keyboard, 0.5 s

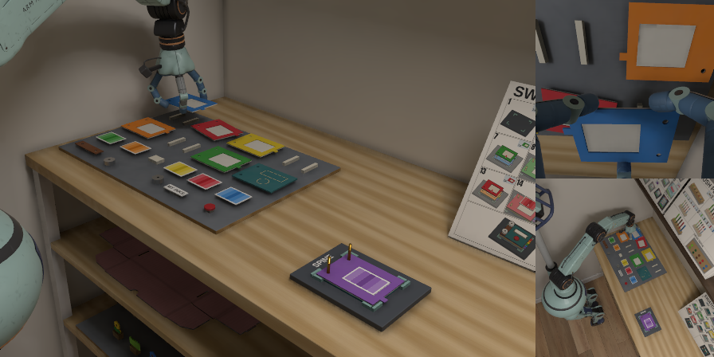R -205 506 1411, 7 100 4, -33 -2 94, 85, tips 0 -37 137, 32 16 137, -68 38 147. Base. Camera 580, 1 44 90, 100 -2 0

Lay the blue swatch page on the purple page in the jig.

> d55 s105 x15
